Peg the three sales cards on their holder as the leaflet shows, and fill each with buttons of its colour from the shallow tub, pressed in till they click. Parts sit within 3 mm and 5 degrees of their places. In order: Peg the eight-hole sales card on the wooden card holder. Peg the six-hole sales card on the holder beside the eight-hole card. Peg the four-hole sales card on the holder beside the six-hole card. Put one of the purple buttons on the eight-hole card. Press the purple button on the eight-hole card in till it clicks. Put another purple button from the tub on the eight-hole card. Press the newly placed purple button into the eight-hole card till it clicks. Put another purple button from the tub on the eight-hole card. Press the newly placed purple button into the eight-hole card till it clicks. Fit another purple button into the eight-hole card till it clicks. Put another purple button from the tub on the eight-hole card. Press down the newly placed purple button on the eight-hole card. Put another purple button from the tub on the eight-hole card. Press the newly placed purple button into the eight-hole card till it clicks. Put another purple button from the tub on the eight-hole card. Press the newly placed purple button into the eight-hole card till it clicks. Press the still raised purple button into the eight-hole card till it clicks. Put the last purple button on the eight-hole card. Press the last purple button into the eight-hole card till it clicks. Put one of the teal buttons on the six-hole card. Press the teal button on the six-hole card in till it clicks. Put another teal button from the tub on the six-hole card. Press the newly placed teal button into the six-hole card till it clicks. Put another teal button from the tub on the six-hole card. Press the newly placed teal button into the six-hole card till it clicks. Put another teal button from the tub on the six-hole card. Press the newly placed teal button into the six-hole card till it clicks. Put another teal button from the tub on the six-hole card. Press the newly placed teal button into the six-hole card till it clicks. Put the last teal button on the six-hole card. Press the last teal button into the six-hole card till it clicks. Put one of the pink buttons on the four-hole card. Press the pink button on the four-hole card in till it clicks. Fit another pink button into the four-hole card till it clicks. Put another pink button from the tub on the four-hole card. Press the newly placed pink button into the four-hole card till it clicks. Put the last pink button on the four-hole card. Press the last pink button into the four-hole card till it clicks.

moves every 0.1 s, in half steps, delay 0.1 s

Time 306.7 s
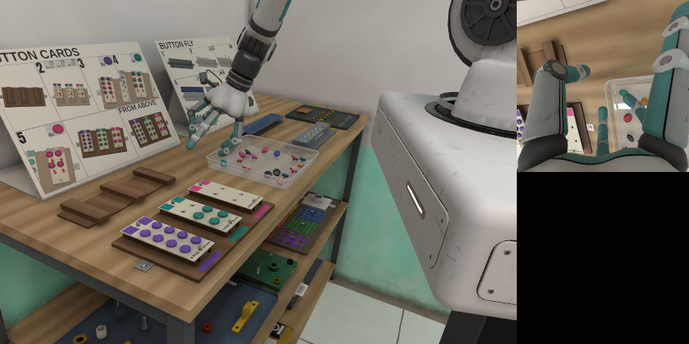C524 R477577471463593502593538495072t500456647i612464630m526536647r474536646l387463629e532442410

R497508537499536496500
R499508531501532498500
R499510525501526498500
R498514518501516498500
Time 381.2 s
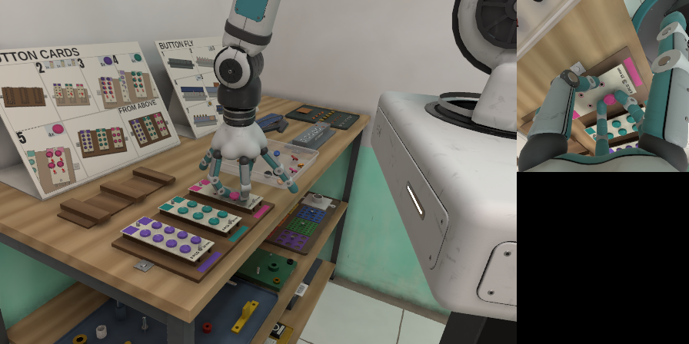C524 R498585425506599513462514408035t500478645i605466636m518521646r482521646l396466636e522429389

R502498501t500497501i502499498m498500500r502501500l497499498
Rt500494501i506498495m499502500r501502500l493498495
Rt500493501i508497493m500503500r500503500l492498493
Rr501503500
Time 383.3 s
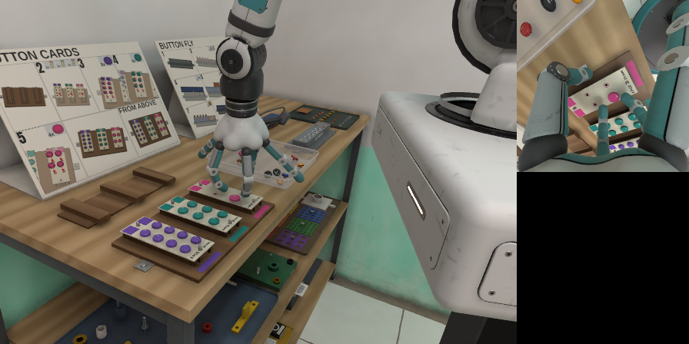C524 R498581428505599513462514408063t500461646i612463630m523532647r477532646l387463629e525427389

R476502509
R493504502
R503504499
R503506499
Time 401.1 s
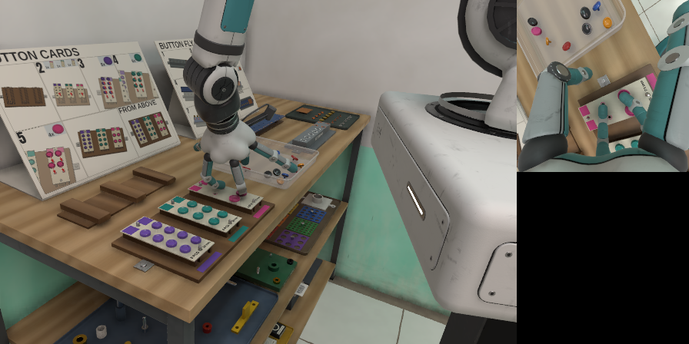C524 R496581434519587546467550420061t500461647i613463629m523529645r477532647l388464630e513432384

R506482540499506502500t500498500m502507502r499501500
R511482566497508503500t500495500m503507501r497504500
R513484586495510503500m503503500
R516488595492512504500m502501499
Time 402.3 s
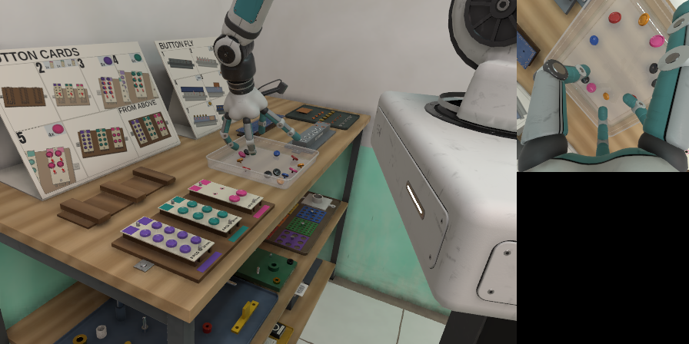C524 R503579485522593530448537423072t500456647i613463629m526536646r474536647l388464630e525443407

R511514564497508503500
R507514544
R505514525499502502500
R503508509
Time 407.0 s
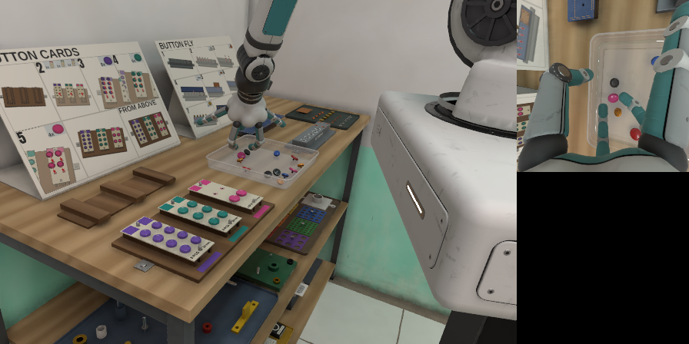C524 R496581494491586550515551415057t500463647i612464630m522530647r479530647l388463630e530444411

R497500495504486501500
R499500496502488501500
R499500496502492501500
R501498498502494501500
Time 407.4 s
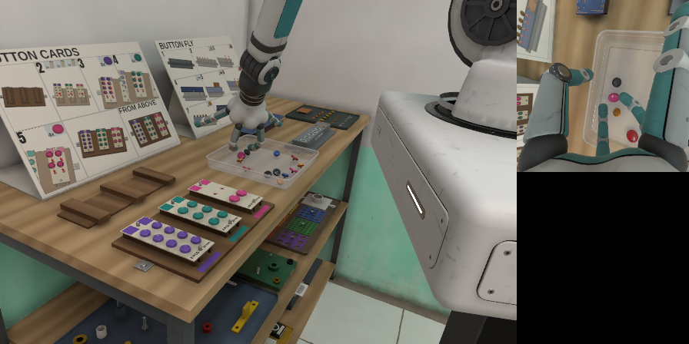C524 R495582493486585551523552418058t500463647i612464630m522530647r479530647l388463630e531444411

R501500498
hold
R501498498
hold
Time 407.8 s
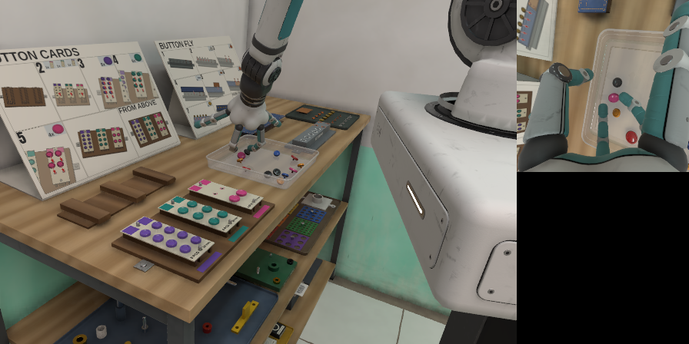C524 R495582493485585551525553419058t500463647i612464630m522530647r479530647l388463630e531444411

hold
R503498499506504502500
R503500499511506504500
R501500496515508505500
R501500498517510505500
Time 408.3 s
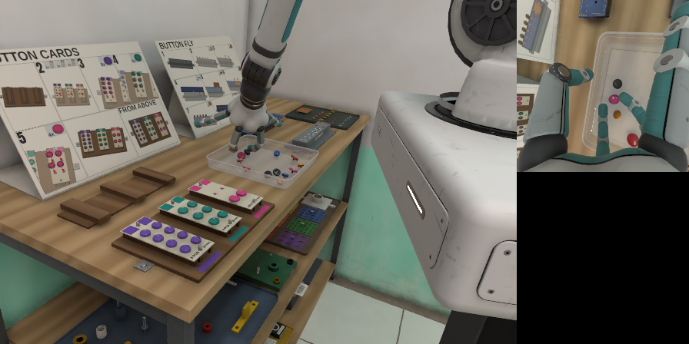C524 R495582494485582555522557421058t500463647i612464630m522530647r479530647l388463630e530444411

R501504498515508505500
R501514498
R503518499
R503516499
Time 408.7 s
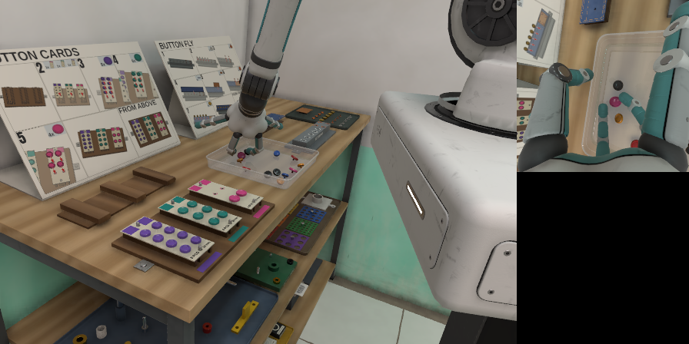C524 R495585494486577563517564425058t500463647i612464630m522530647r479530647l388463630e528447412

R503510497t500503500m498497500r502497500
R502506494t500503499i499500500m498497499r502497499l501501501
R502504492t500501500i501499499m499498500r501498500l499500499
R502502492t500503500m498497500r502497500l499500499
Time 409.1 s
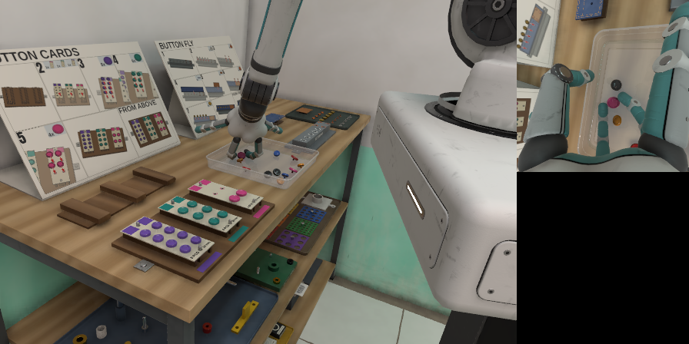C524 R495587493486577563517564425052t500466646i611464631m520528647r480528646l388464630e527448413

R502502492t500506500i503499497m496495500r503495500
R502504492t500510500m494492500r505492500
Rt500511500m494492500r506491500
Rt500500499i500500499m499500499r501500499l502501502
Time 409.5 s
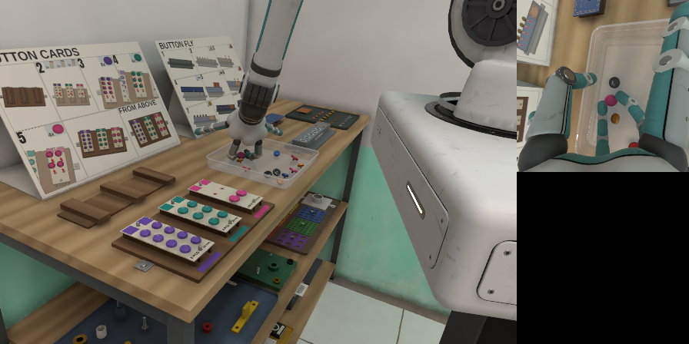C524 R495588492486577563517564425040t500473646i611464631m518522647r482522647l387463629e527449413

Rt500496499i499500501l504501504
Ri499500501l505502505
Rt500504500i499500501m495496499r505496499
Rl502501502
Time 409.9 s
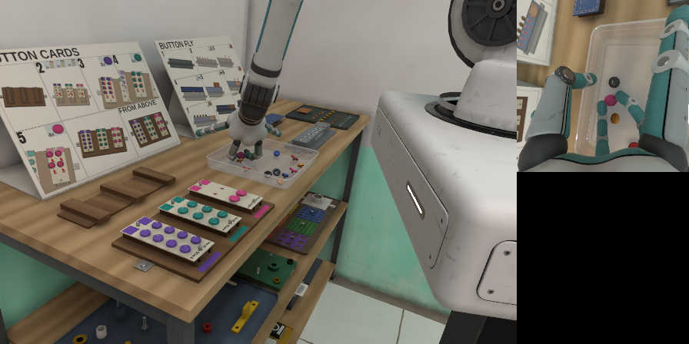C524 R495588492486577563517564425042t500471646i609464633m518523646r482523646l390465632e527449413

Rl501500501
hold
R503494497m496499499
R503488497
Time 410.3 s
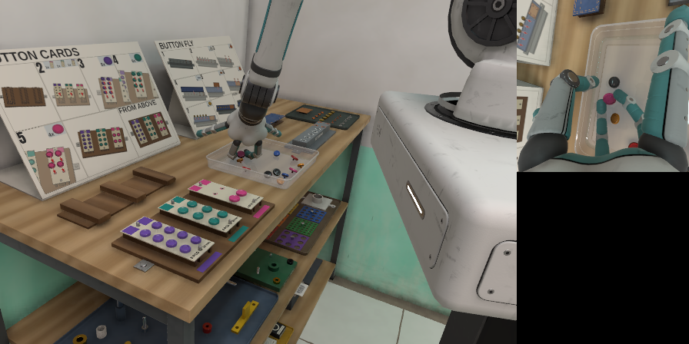C524 R495588492486577562517564425034t500477646i608464633m517519647r483519647l392465634e527449413

R503480499r504499499
R501472498i499501501
R501472498
hold
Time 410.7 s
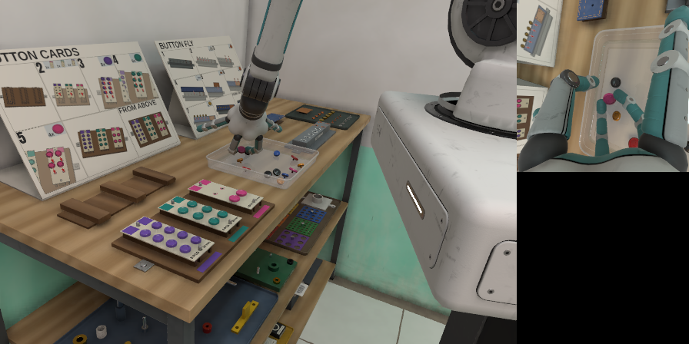C524 R495584492486577563517564425034t500477646i608465634m517519647r483519647l392465634e528446412

hold
hold
hold
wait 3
R500484487
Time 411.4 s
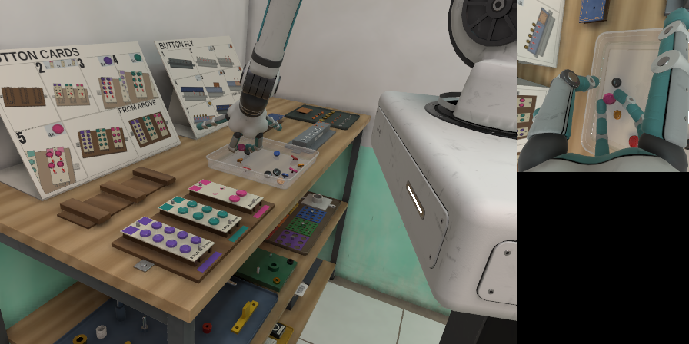C524 R495583492486577563517564425034t500477646i607465634m517519647r483519647l392465634e528445411

R498474474496504499500
R494472458492508498500
R491478447490510499500
R490484438488510498500
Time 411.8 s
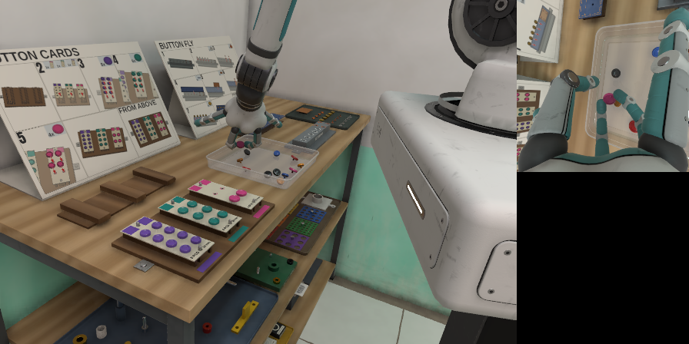C524 R494579486489579560515561422034t500477646i607465634m517519647r483519647l392465634e528441407

R489488434486510498500
R488490429486512498500
R490492426486512498500
R490494419485512500500
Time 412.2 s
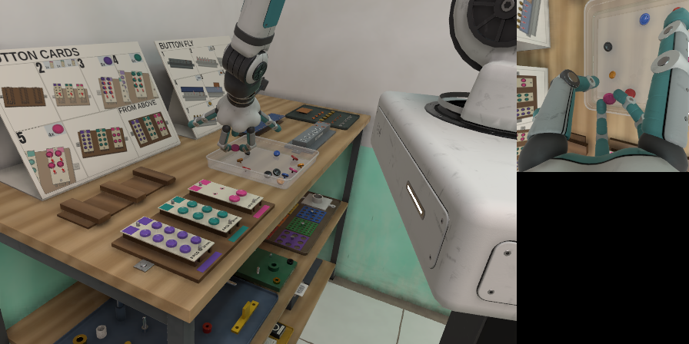C524 R492576470495585552508552415034t500477646i607465634m517519647r483519647l392465634e525434398

R489496415485512500500
R488498410484514499500
R487502406484514499500
R488506404481516500500
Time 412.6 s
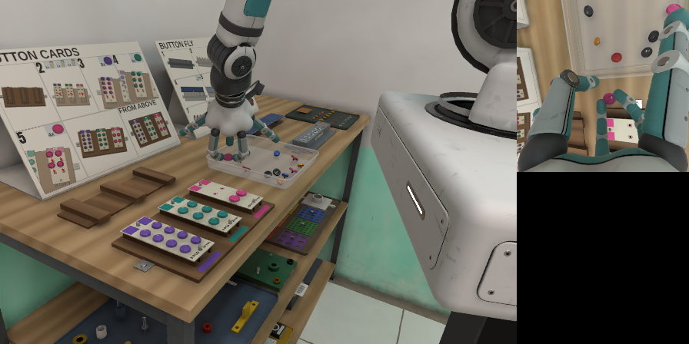C524 R489576453500590544500544410034t500477646i607465634m517519647r483519647l392465634e523430392

R487508406481516500500
R490512417483514501500
R492514432485512502500
R496516453489508501500
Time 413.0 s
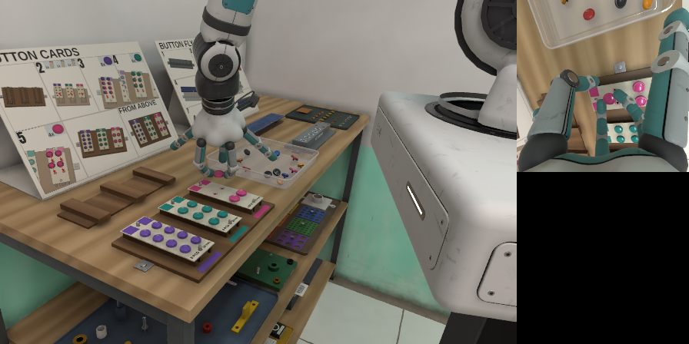C524 R486579433504595532489532406034t500477646i607465634m517519647r483519647l392465634e519428384

R498516472
R500510487497502501500
hold
hold
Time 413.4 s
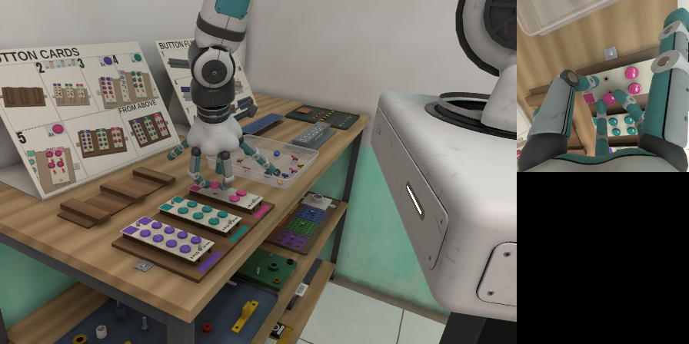C524 R486581429504596529487529405034t500477646i607465634m517519647r483519647l392465634e517429384

hold
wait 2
R504500501
hold
hold
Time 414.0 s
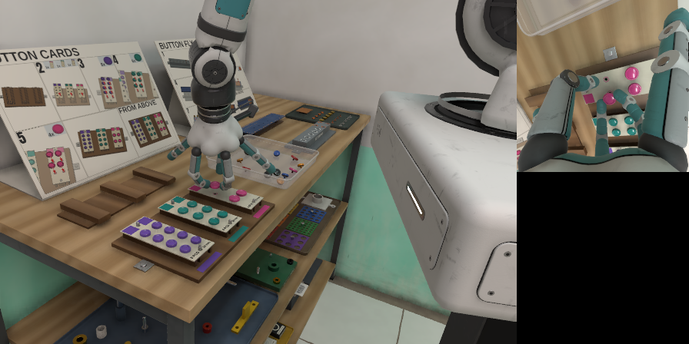C524 R486581429504596529487529405034t500477646i607465634m517519647r483519647l392465634e517429384

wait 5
R502506501
R502514501
R502514501
R502508501
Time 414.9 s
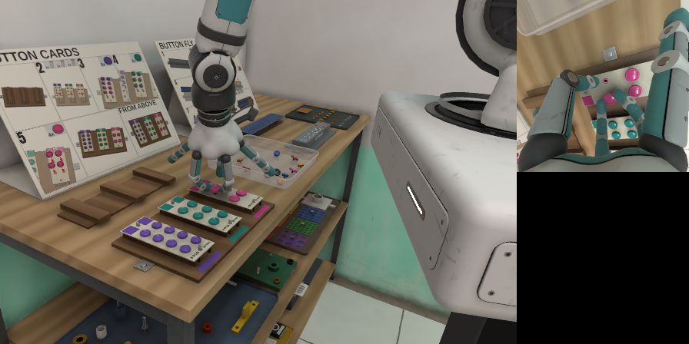C524 R486584429504596529487529405034t500477646i607465634m517519647r483519647l392465634e516430385

hold
R503500499
Rt500499500i502499498m496500499l499500499
Rt500497501i504498496m498502500r502501500l497499497
R501498503t500496501i505498495m499504500r501503500l496499496
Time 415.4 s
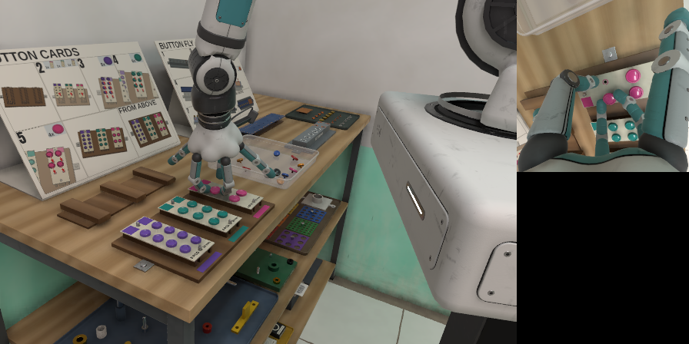C524 R486584429504596529487529405034t500477646i608465634m517519647r483519647l392465634e516431386

Rr502503500l496499497
R503498505t500495500m500505499r500505499l497499498
Rt500498500m498503500r502503500l496499496
R503498505t500496500m500506500r500506500l497499497
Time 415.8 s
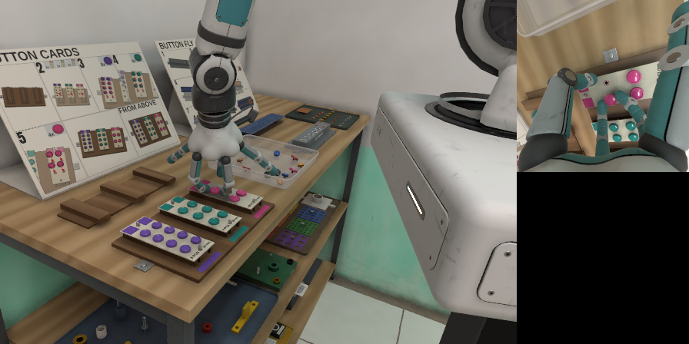C524 R486584430504596529487529405042t500472647i612463630m518523647r482523647l390464632e516431386

Rt500498500m499504500r500504500l497499497
R503496505t500495500m502507500r498507500
R503496505t500498500m500504500r499504500
R502496507t500496500m503506500r497506500l497499497
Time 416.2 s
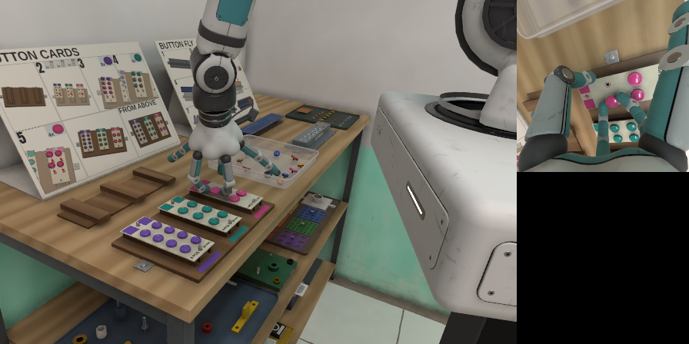C524 R486584431504596529487529405050t500468647i612463629m519528647r481528647l390464632e516431386

R503494505t500494500m505507499r495507499l497499497
Rt500494500m505504500r495505500
Rm503501500r497501500
R502498501t500498500
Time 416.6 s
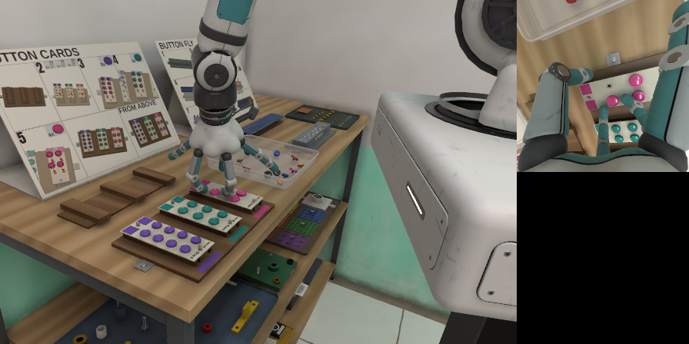C524 R486583432504596529487529405064t500462647i612463629m523534646r477534646l389464631e517431387

Rm500498500r500498500
hold
R502490501
R501484503
R501484503
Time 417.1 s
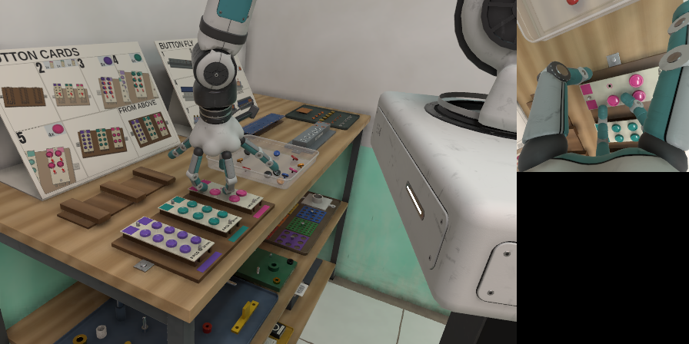C524 R486582432504596529487529405063t500461647i612463629m524532646r476532646l389464631e518430386

R497488501
R479494500
R462500501
R470502501
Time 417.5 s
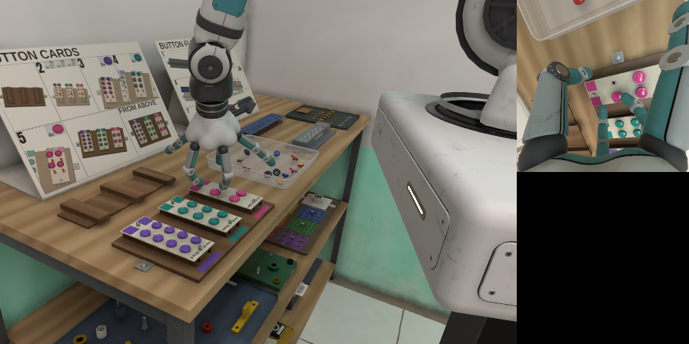C524 R482581433504596529487529405063t500461647i612463629m524532646r476532646l389464631e516430385

R489502501
R503504499
R504506499
R502508501
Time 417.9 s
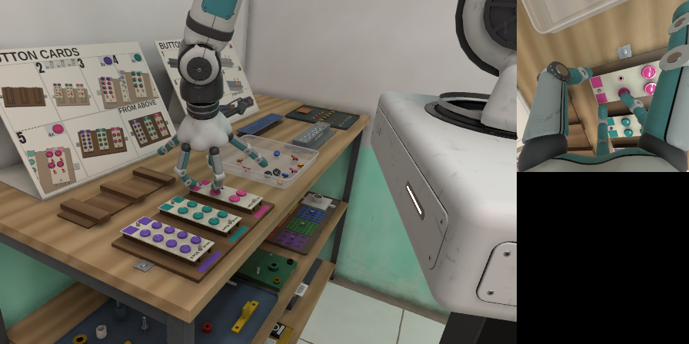C524 R480581433504596529487529405063t500461647i612463629m524532646r476532646l389464631e515431385

R500508500
hold
R502504501m500501501
hold
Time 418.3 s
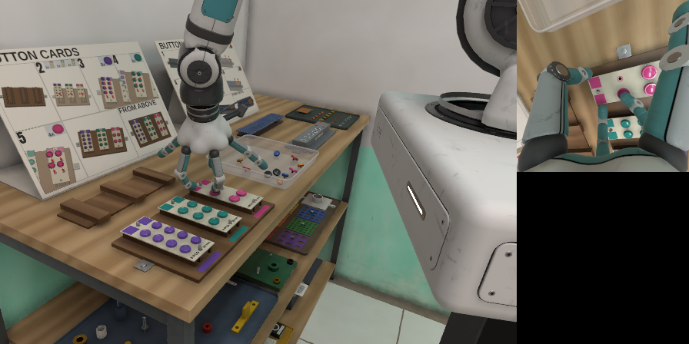C524 R480583433504596529487529405062t500461647i612463629m524530645r476532646l389464631e515432386

Rm499503502
R503498503
R510484509502502501500
R518470516502508501500t500498500m502506502r499502500
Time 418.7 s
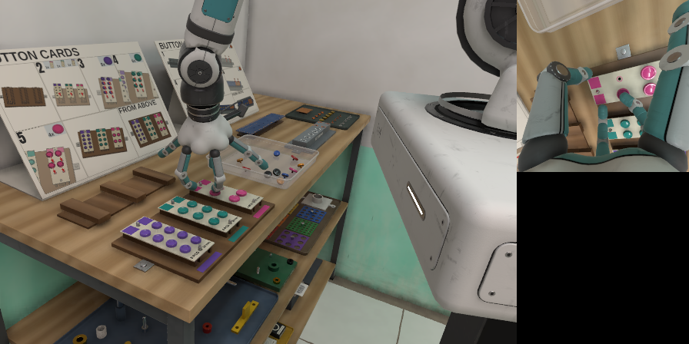C524 R481582433504596528487529405062t500461647i612463629m522531646r476532646l389464631e515432386

R529468522502520501500t500495500m504505500r498503500
R540476525504532499500m503503499
R545484529504536499500m502501499
R547490529504538499500r499501500
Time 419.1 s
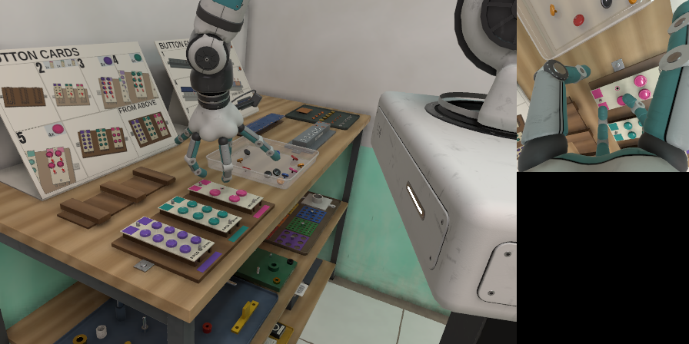C524 R487577438509595530471531409071t500456647i612463629m525536647r475535646l389464631e519429386

R549492532504538499500
R551494533504538499500
R551496533504538499500
R549498530504538499500
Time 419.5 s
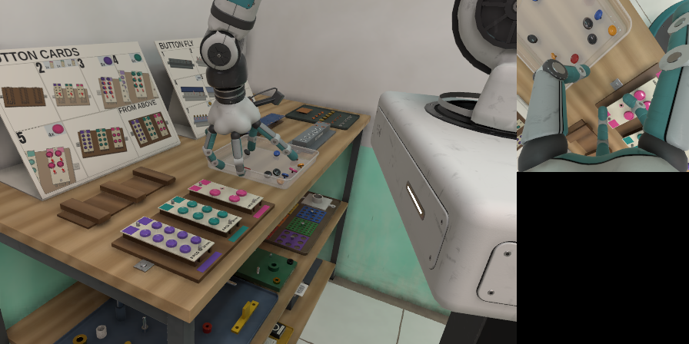C524 R498576445518594528447533422072t500456647i612463629m526536646r474535646l389464631e523429389

R547498529504536499500
R547498529506536502500
R547498529506538502500
R547498529506538502500
